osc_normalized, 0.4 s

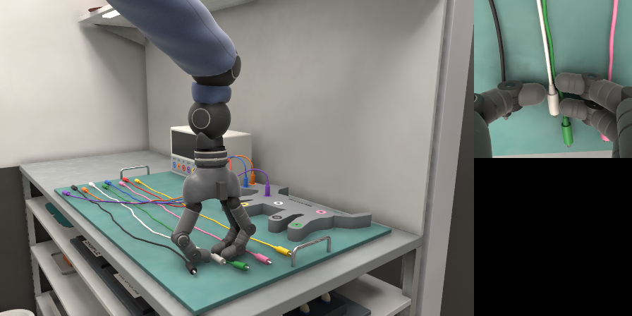R 761 42 905, 3 -7 -100, 84 55 -1, 12, tips 0 -19 159, 15 11 159, -15 19 159. Base. Camera 853 -629 1230, -7 98 -19, 100 7 0

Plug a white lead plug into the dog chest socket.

[0.000, 0.000, 0.000, 0.000, 0.000, 0.000, 0.87, 0.000, 0.000, 0.000, 0.000, -0.022, -0.001, 0.000, 0.000, 0.000, 0.000, 0.000, 0.000]
